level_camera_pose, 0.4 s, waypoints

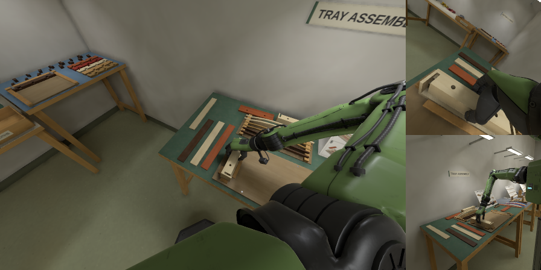R 156 592 335, -3 100 -1, -86 -2 51, 35, tips 15 21 124, 24 71 125, 6 72 125, -10 38 59. Base. Head -23 52. Camera 640, 0 78 62, 100 0 0
R539648334497600499414498551035t500500500i500500500m500500500r500500500 B500500500 E500500

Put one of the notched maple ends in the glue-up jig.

R539648334497600499414498551042t500497500i500504500m500504500
